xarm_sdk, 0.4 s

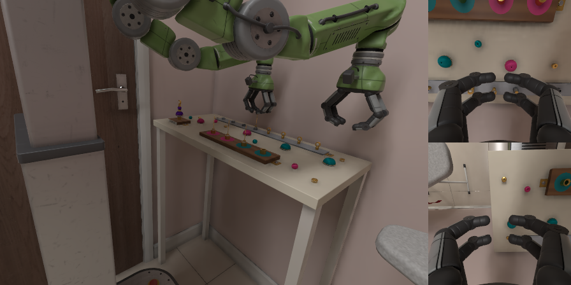R 456 -339 135, 0 0 -100, 0 100 0, 28, tips 18 -22 131, 18 22 130, -18 22 130, -18 -22 130. L 540 11 95, -1 0 -100, 1 100 0, 12, tips 18 14 131, 18 -14 131, -18 -14 131, -18 14 131. Base. Camera -159 -523 257, 63 70 -32, 76 -65 7
right.set_servo_cartesian([456.0, -338.9, 135.1, 180.0, 0.0, 180.0])
right.set_gripper_position(189)
right.move_thumb(18.4, -21.9, 130.6)
right.move_index(18.4, 22.1, 130.4)
right.move_middle(-18.4, 22.1, 130.4)
right.move_ring(-18.4, -22.1, 130.4)
left.set_servo_cartesian([539.7, 11.2, 94.9, 180.0, -0.6, 179.6])
left.set_gripper_position(84)
left.move_thumb(18.4, 14.2, 130.6)
left.move_index(18.4, -14.2, 131.0)
left.move_middle(-18.4, -14.5, 130.8)
left.move_ring(-18.4, 14.4, 130.9)
base.move(0.0, 0.0, 0.0)

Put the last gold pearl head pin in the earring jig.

right.set_servo_cartesian([456.0, -339.0, 135.0, 180.0, -0.1, 180.0])
right.set_gripper_position(188)
right.move_thumb(18.4, -22.6, 130.8)
right.move_index(18.4, 21.8, 130.2)
right.move_middle(-18.4, 21.8, 130.2)
right.move_ring(-18.4, -21.8, 130.2)
left.set_servo_cartesian([616.7, 57.4, 82.4, 180.0, 0.0, 179.6])
left.move_thumb(18.4, 14.1, 130.6)
left.move_index(18.4, -13.7, 130.9)
left.move_middle(-18.4, -14.6, 130.8)
left.move_ring(-18.4, 14.6, 130.8)
